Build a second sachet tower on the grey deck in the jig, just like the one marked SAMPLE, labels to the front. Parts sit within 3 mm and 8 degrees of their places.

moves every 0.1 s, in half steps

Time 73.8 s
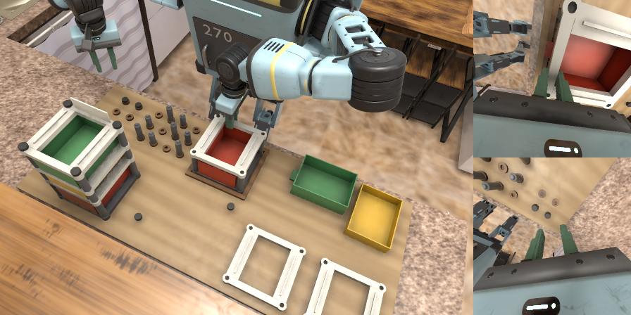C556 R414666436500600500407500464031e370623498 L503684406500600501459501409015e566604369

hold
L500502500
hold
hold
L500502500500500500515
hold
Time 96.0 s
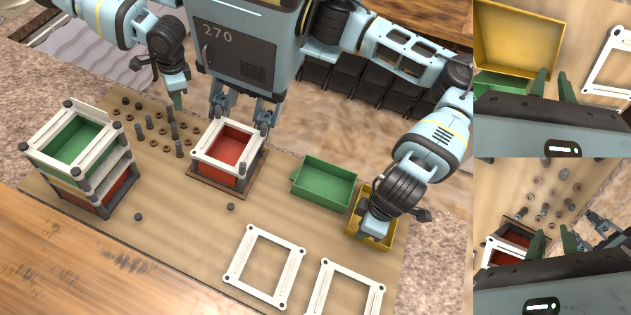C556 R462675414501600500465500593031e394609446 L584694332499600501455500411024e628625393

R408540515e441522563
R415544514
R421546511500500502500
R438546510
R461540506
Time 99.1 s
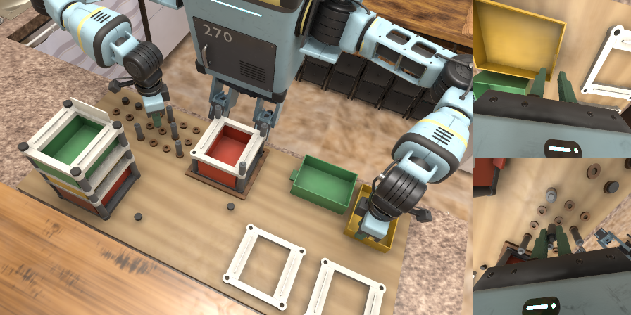C556 R452687406500600500465499593017e389618450 L584694332500600501455501411024e628625393

R568458432
R568458430
R568460430
R566462432
R564466433
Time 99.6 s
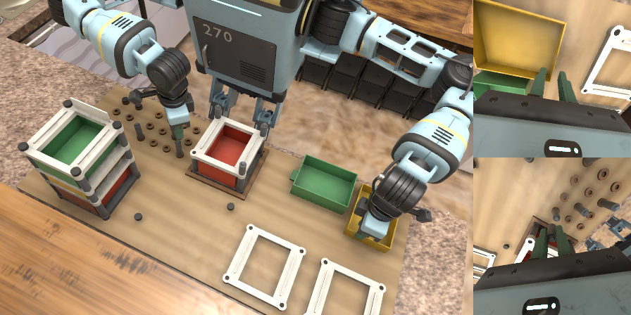C556 R470676387500600501465499593017e409613434 L584694332500600501455501411024e628625393

R554476444
R539490460
R522498475
hold
R500500498
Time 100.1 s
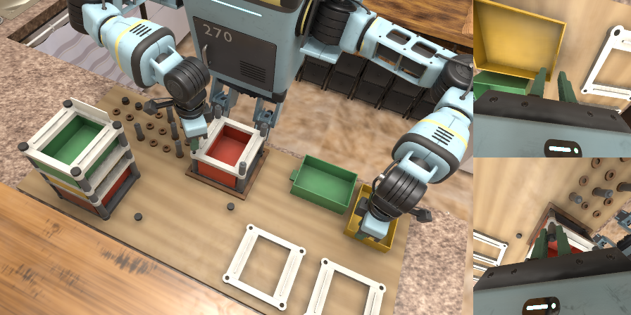C556 R479672378500600500465500594017e420613428 L584694332500600501455501411024e628625393

hold
hold
R500508500
R500516498
R500518498
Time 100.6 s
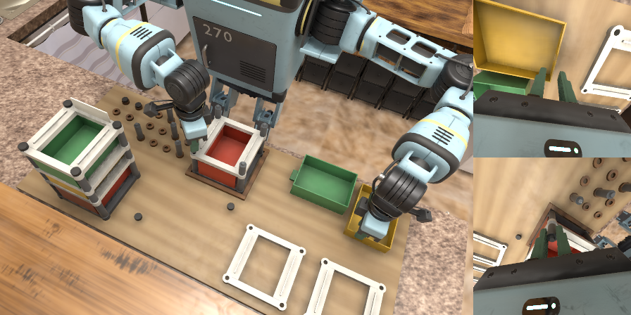C556 R479675378500600500465500593017e420614428 L584694332499600501455500411024e628625393

R502514500
R502512500
R500510500
R500506500
hold
hold
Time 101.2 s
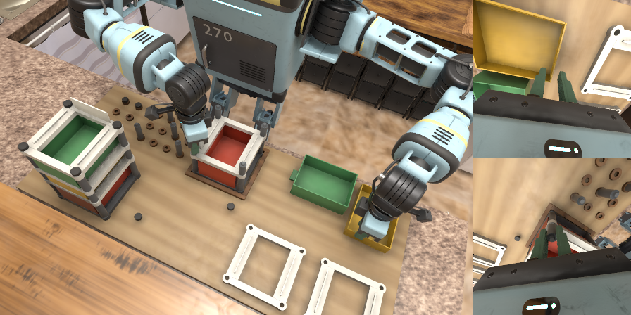C556 R479677378500600500465500593017e420615427 L584694332499600501455500411024e628625393

L498514498
L499526496
L498532498
L498528498498500500500
L500522500
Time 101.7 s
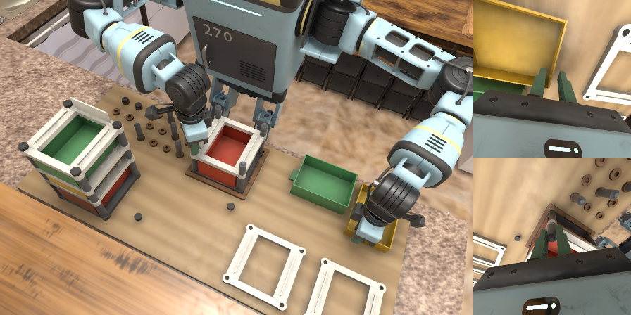C556 R480677378500600500464500593017e420615427 L584701331500600500455500411024e627626391

L500512500
L500506500
hold
hold
R498504500500500500514 L502500500500500500476
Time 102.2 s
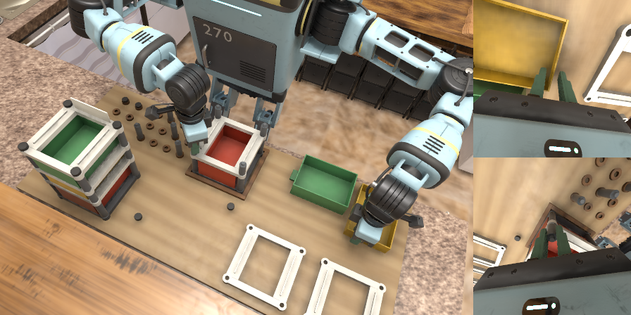C556 R479677378500600500464500593018e420615427 L583702332500600500455500411023e627627391

hold
hold
hold
R500494500 L498496500
R500476500 L498476500
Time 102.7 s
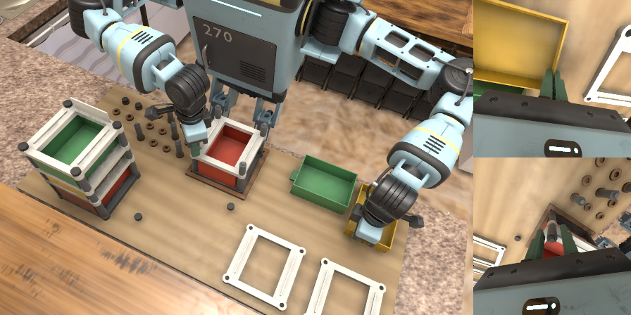C556 R479676378500600500464500593031e420615427 L584701332500600500455500411002e627627391

R500458502 L498450502
R490450513e490466513 L489424506
R476454524 L478408511502498500500
R450464543 L461404516
R431478560 L446412521e486472488
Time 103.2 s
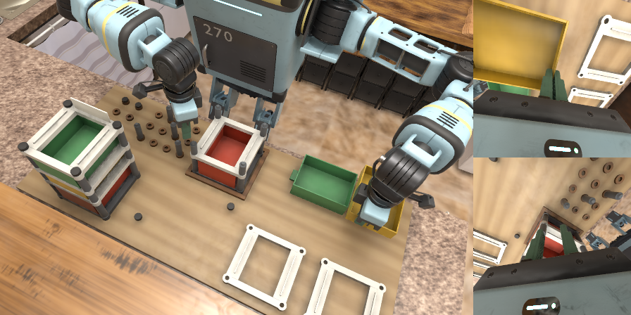C556 R472665384500600500464500593031e414608432 L578680334499600500456500410002e628623392

R422486568 L433422527e482468485
R421490572 L423432534500498500500
R421496572 L415448537
R421498572 L409456538
R422500570e432500580 L406468539
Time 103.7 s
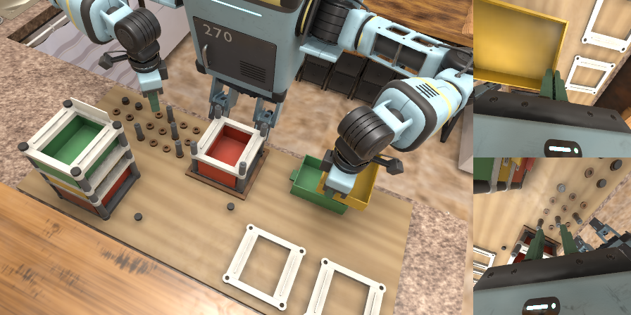C556 R451663403500600499465501593031e392607450 L555664343499600500457500410002e621615386

R422500570e437502585 L404474541500498500500e449466467
R421500572e440508592 L402478543e440464468
R421500572e448514597 L402480541e437468465
R422500570e453516600 L406488541e432474469
R422502570e461520603 L413496538e434478471
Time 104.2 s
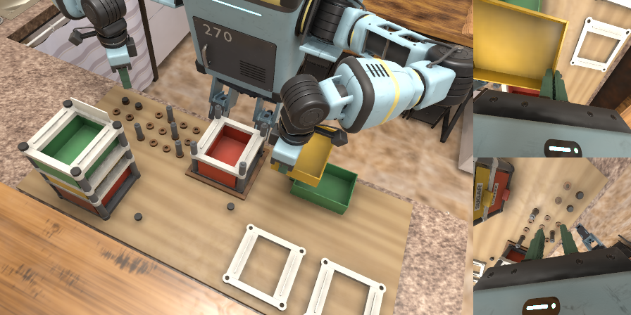C556 R429663422500600500464500593031e376610476 L530659355499600500458500409002e605607378

R424502569e469520602 L435510528502498500500e449488479
R431500564 L461516516
R447498548 L485512508
R467500531 L498506502
R483500515
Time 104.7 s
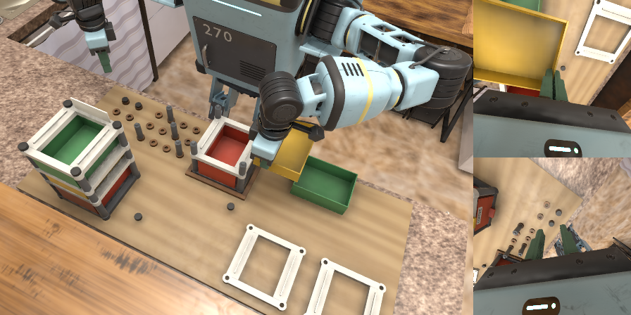C556 R415663435500600500464500593031e371615498 L522662358499600501459500409002e597605374

hold
hold
hold
L483498507
L461498516
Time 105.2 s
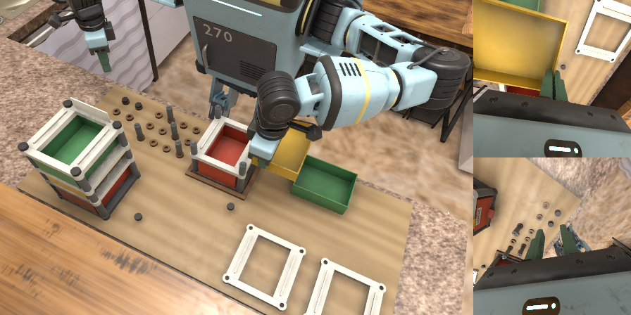C556 R415663436500600500464500593031e370615499 L520662359499600501459501409002e596605374

L439500526500502498500
L421500534
L413500536e419482487
L415500537e418482491
L419500535e420486495
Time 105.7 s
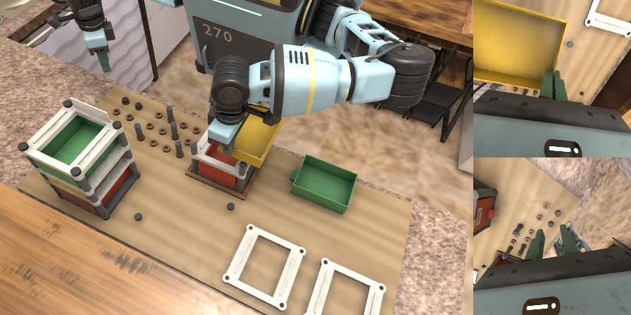C556 R414663435500600500465500593031e371615499 L499662368500600501458501409002e577601370

L426504532500500500500
L443502523
L465508517
L483516507
L496528501
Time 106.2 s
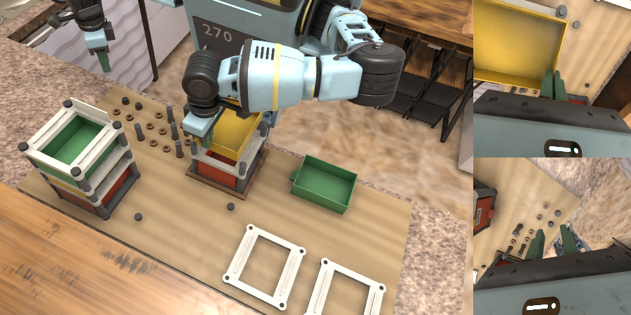C556 R414663436500600500464500593031e371615499 L488665372500600501458501409002e564601370

L500544500
L500548500
L500540500
L500524500
L502510500
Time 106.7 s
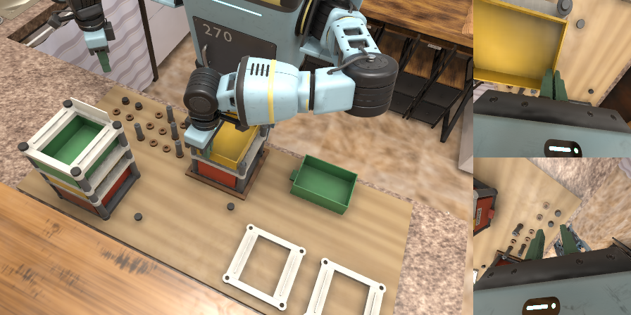C556 R414663435500600500465500593031e370615499 L488675372500600501458501409002e563606368

hold
L500500500
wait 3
L502502502500498500500
L502504502
L500508500
